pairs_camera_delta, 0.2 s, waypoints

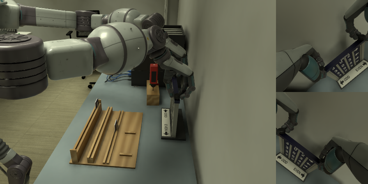R 158 5 885, 0 88 48, 100 -1 2, 17, tips 21 39 153, 30 75 154, 5 77 154. L 178 -96 1075, 0 87 48, -97 -11 21, 17, tips 23 -39 153, 30 -78 154, 5 -76 154. Base. Camera 1433, 0 -88 -47

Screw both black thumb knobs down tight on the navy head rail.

R: position x=+1 y=-1 z=+0 rotation rx=-0.4 ry=+16.4 rz=+8.5 grip=-15 thumb thumb_x=+1 thumb_y=+8 thumb_z=-2 index index_x=+0 index_y=-6 index_z=-2 middle middle_x=+0 middle_y=-2 middle_z=-1 | L: position x=-1 y=+0 z=+1 rotation rx=-0.7 ry=+15.8 rz=+8.6 grip=-15 thumb thumb_x=+0 thumb_y=-7 thumb_z=-2 index index_x=+0 index_y=+4 index_z=-1 middle middle_x=+0 middle_y=+3 middle_z=-1 | base forward=+0 left=+0 turn_left=+0.0
